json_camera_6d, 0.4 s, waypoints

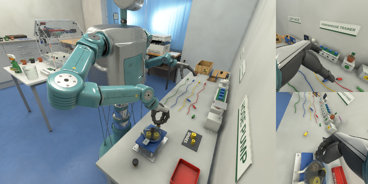R 107 153 676, -4 87 49, 94 -13 31, 19, tips 15 30 124, 24 64 126, 6 64 125. L 389 -125 1002, 31 91 -29, -94 24 -26, 96, tips 15 12 123, 21 -106 124, 4 -106 125. Base. Camera 575, 4 -87 -49
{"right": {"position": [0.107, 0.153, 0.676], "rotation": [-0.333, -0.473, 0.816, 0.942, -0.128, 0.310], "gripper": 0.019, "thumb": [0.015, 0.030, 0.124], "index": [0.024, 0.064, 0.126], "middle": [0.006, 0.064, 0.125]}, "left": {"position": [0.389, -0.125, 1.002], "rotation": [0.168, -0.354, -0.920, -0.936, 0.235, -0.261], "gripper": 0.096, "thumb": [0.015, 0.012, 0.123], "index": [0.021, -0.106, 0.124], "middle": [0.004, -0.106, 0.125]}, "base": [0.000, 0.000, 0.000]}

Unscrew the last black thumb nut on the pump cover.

{"right": {"position": [0.107, 0.155, 0.676], "rotation": [-0.802, -0.323, 0.503, 0.597, -0.374, 0.710], "gripper": 0.005, "thumb": [0.016, 0.044, 0.120], "index": [0.022, 0.054, 0.123], "middle": [0.006, 0.057, 0.123]}, "left": {"position": [0.389, -0.125, 1.002], "rotation": [0.168, -0.354, -0.920, -0.936, 0.235, -0.261], "gripper": 0.096, "thumb": [0.015, 0.012, 0.123], "index": [0.021, -0.106, 0.124], "middle": [0.004, -0.106, 0.125]}, "base": [0.000, 0.000, 0.000]}
